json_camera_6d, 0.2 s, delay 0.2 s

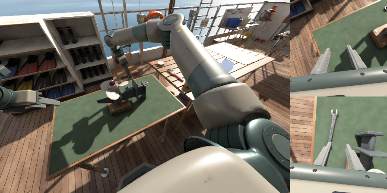R -125 -169 747, 23 60 77, 44 64 -63, 46. L -468 38 475, -10 19 98, 98 -14 13, 54. Base. Camera 600, 0 -68 -73
{"right": {"position": [-0.125, -0.169, 0.747], "rotation": [0.868, -0.484, 0.111, 0.438, 0.640, -0.632], "gripper": 0.046}, "left": {"position": [-0.468, 0.038, 0.475], "rotation": [-0.161, -0.972, 0.172, 0.982, -0.140, 0.128], "gripper": 0.054}, "base": [0.000, 0.000, 0.000]}

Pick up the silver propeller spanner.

{"right": {"position": [-0.084, -0.157, 0.843], "rotation": [0.859, -0.511, -0.002, 0.397, 0.671, -0.626], "gripper": 0.046}, "left": {"position": [-0.468, 0.038, 0.475], "rotation": [-0.161, -0.972, 0.173, 0.982, -0.139, 0.129], "gripper": 0.054}, "base": [0.000, 0.000, 0.000]}
